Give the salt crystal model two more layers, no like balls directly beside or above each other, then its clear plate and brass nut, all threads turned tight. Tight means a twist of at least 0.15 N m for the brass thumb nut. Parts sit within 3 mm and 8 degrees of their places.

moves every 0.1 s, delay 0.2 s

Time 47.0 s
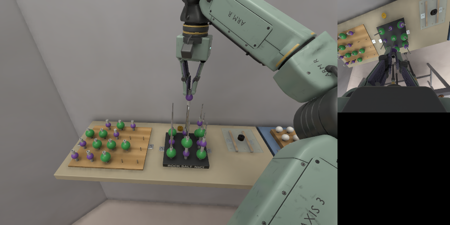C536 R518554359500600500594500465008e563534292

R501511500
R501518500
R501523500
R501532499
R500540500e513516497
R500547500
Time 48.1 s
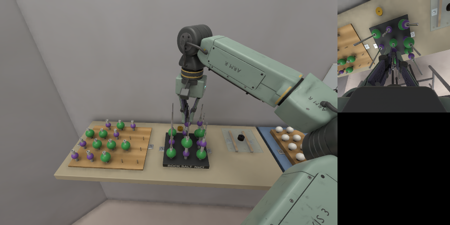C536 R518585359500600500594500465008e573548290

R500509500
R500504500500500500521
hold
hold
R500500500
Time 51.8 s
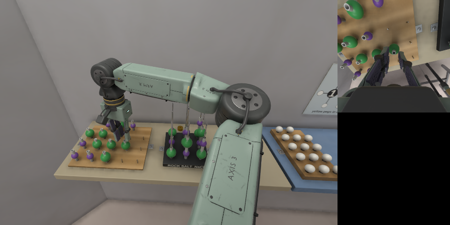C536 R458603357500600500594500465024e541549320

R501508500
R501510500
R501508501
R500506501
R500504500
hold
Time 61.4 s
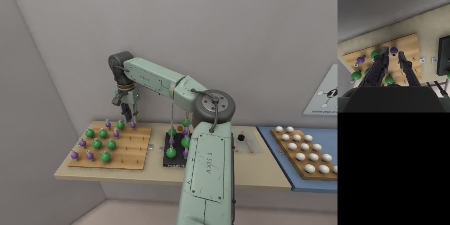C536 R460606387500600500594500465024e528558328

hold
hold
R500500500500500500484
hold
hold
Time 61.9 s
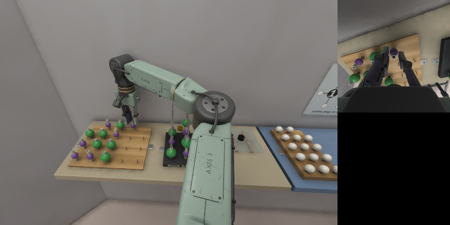C536 R460608387500600500594500465024e528558328

hold
hold
hold
hold
hold
R500493500
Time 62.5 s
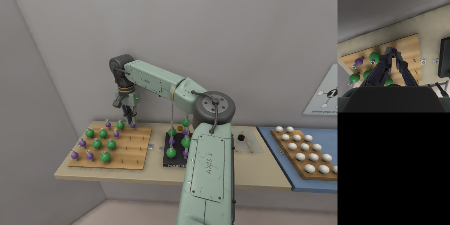C536 R460608387500600500594500465009e528558328

R500485499
R503473497
R507464493
R515459486
R523458478
R530460471
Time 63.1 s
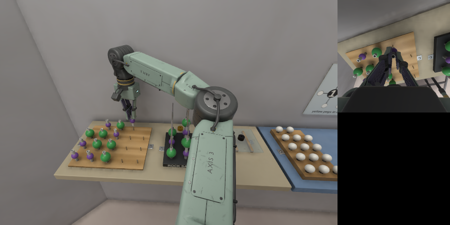C536 R462596385500600500594500465008e530551326

R533463468
R535465467
R534467468
R535466467
R535465466
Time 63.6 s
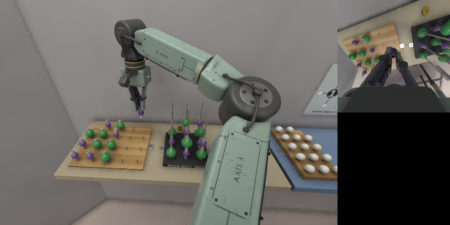C536 R478576370500600501594501465008e546542314

R535469465
R536474465
R533484469
R527492475
R518497483
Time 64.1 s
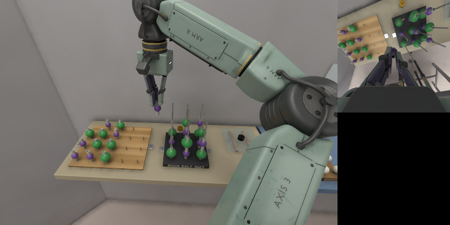C536 R496561353500600501594501465008e560538299

R512499489
R507500493
R504501496
hold
hold
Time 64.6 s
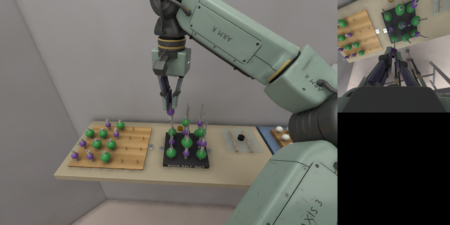C536 R503559346500600501594501465008e566539294

hold
R500504501
R500510501
R501516500e505505498
R501519500
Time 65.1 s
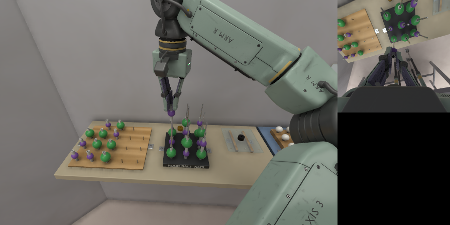C536 R503561346500600500594500465008e566540294

R501526500
R501534500
R500541500
R500543500
R500539500
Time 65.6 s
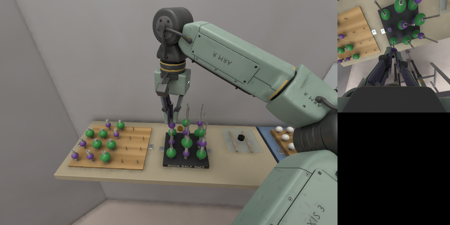C536 R504576346500600500594500465008e570547293

R500531500
R500520500
R500513500
R500507500
R500504500500500500521
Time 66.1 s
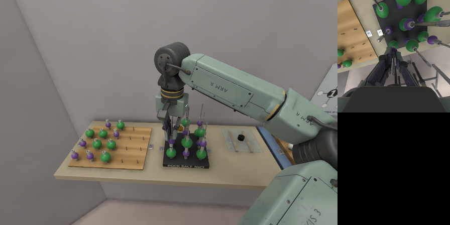C536 R504591346500600500594500465008e574554294

hold
hold
hold
hold
hold
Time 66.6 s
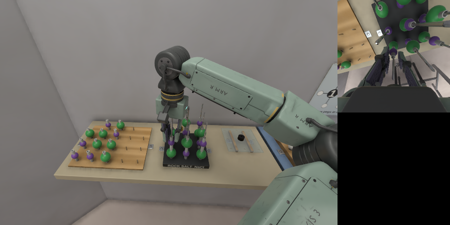C536 R504592346500600500594500465030e574555294

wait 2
R500494500500500500494
R500486500
R500474500
R500466500e492480498
R497461500
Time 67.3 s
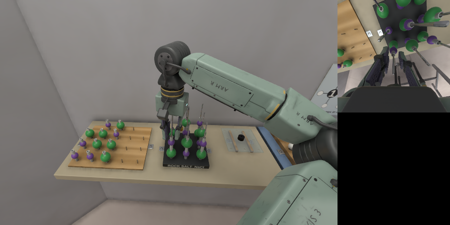C536 R504586346500600500594500465024e573552294

R493463499
R481471499
R468481499
R455491498
R448499497
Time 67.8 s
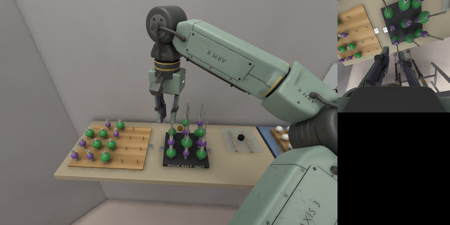C536 R497570345500600500594500465024e565542296

R446510497
R448519498e471494522
R450526498e472500523
R452528497e471514530
R453530497e470519531
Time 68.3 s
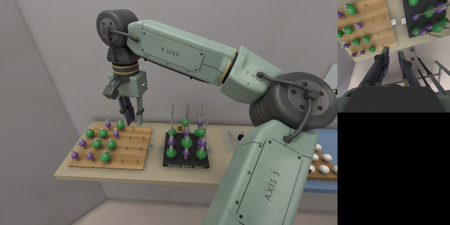C536 R470576344501600500594499465024e550537308

R453531498
R455533498
R461533498
R474532499
R485530500
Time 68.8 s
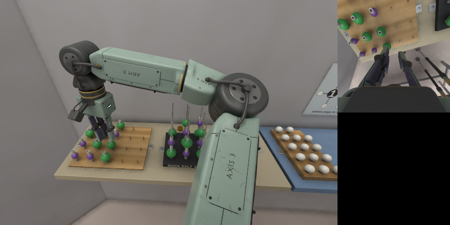C536 R447592343501600500594499465024e533544321

R495522500
R499515500
R500508500
R500504500
R500502500
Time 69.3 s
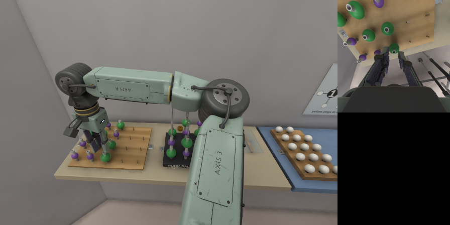C536 R443602343500600500594500465024e531549324

hold
hold
hold
R500504500
R501508500
R501510500
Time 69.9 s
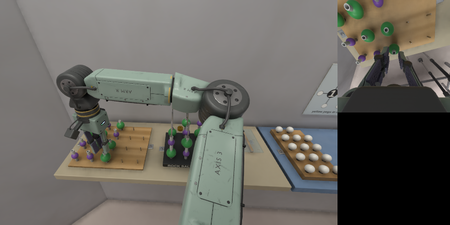C536 R443603343500600500594500465024e531549324

R501508500
R500506500
R500504501
hold
R500500500
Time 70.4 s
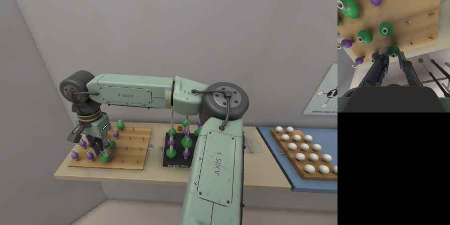C536 R443607343500600500594500465024e532551325

R500500500500500500485
hold
R500500500
hold
hold
R500500500500500500497
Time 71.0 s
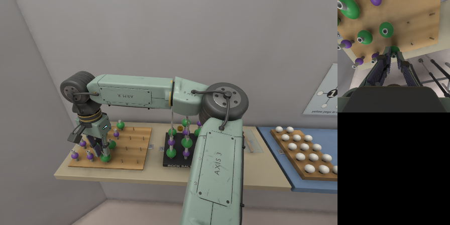C536 R443607343500600500594500465009e532551325

hold
hold
R500494500
R500487500
R503476500
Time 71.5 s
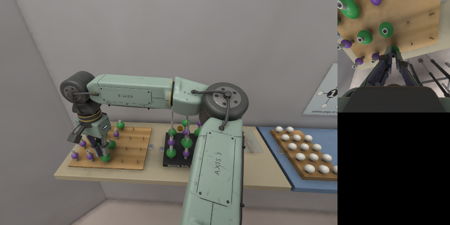C536 R443607343500600500594500465008e532551325

R507468502
R516462505
R526459507
R535462509
R539466511
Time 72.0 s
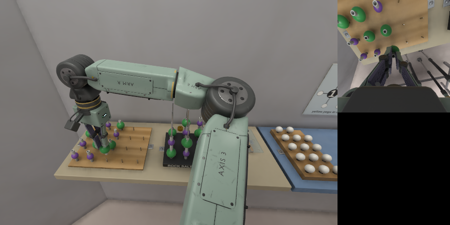C536 R448592344500600500594500465008e536545321

R543468512
R543468512
R544467512
R543468511
R544470512
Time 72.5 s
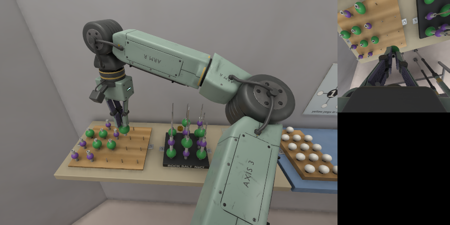C536 R468574350499600500594501465008e548541312

R545472512
R545478513e515495485
R544484512
R539491511
R530497508
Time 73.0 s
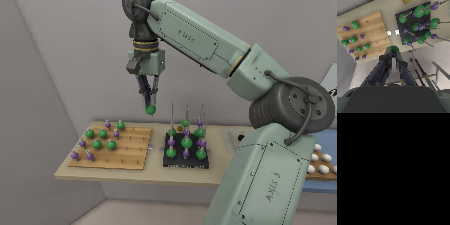C536 R491561356499600500594501465008e556539304

R520500506e506499493
R513500504
R507499502
R504500501
hold
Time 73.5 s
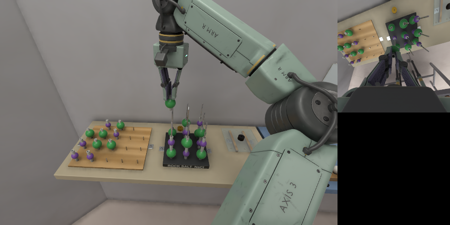C536 R504559359500600500594500465008e560540301

hold
hold
R500505500
R500510500
R500515500
R500519500
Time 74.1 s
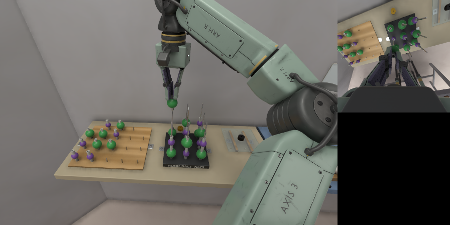C536 R504560359500600500594500465008e560541301

R500527500
R501535500
R501541500
R500544500e512519498
R500537500e509508494
